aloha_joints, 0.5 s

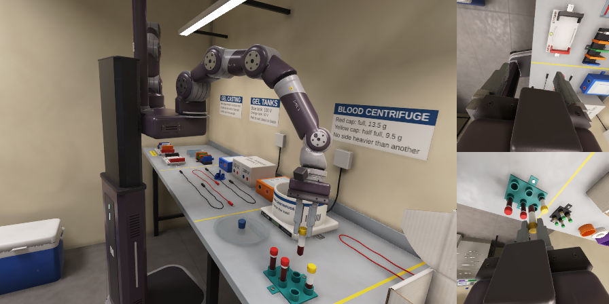R joints 84 61 19 63 -34 35 -80, 48 -710 148, -30 -15 -94, 41 -91 1, 18. L joints 62 4 33 118 0 25 9, 191 432 296, 0 0 -100, 94 -34 0, 94. Torso joints 861. Base. Camera -461 -993 464, 65 73 -23, 76 -65 5
[1.078, 0.066, 0.569, 2.068, 0.000, 0.444, 0.149, 1.00, 1.457, 1.063, 0.329, 1.108, -0.590, 0.607, -1.392, 0.19, 0.861, 0.000, 0.000, 0.000]

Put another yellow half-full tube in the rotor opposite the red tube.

[1.078, 0.065, 0.569, 2.069, 0.000, 0.445, 0.148, 1.00, 1.356, 0.751, 0.393, 1.353, -0.460, 0.611, -1.159, 0.14, 0.861, 0.000, 0.000, 0.000]
